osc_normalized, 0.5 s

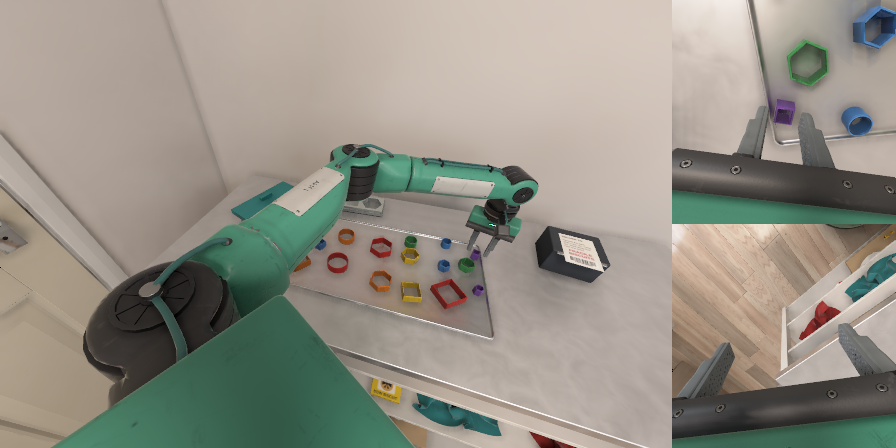R 430 -445 265, 0 0 -100, 0 100 0, 110. L 732 150 39, -1 0 -100, -22 98 0, 32. Base. Head 48 41. Camera 112 61 551, 51 56 -65, 74 -67 0

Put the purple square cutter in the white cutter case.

[0.000, 0.000, 0.000, 0.000, 0.000, 0.000, -1.00, 0.000, 0.001, -0.051, 0.000, 0.000, 0.000, 0.42, 0.000, 0.000, 0.000, 0.000, 0.000]
